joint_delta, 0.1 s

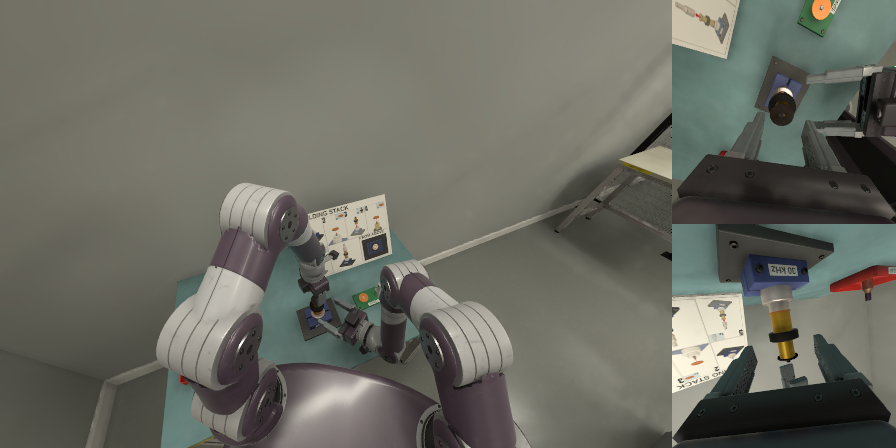R joints -25 46 60 90 -39 -89 -11, 343 98 136, 40 88 -25, -91 41 0, 80. L joints -8 12 37 110 0 21 144, 365 149 201, 0 0 -100, -68 -73 0, 52. Torso joints 787. Base. Camera 22 16 886, 70 13 -70, 19 -98 0

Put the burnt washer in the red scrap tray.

L502519510489500482497500 B500500500
